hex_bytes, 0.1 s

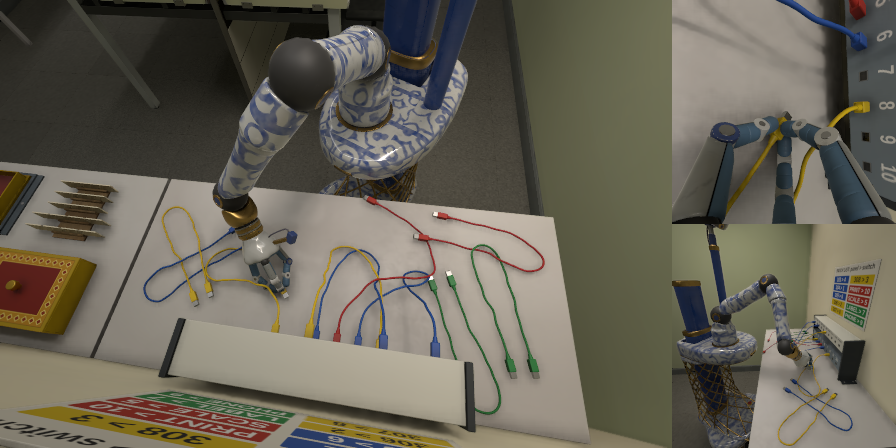R -176 740 181, 33 68 -65, -61 -37 -70, 8, tips 0 -16 145, 4 2 144, -13 8 145. Base. Camera 1566, -5 90 42, 100 5 0

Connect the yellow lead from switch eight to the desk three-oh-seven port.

8208147D5800800800FFF8008147F781680E812800800800800800800
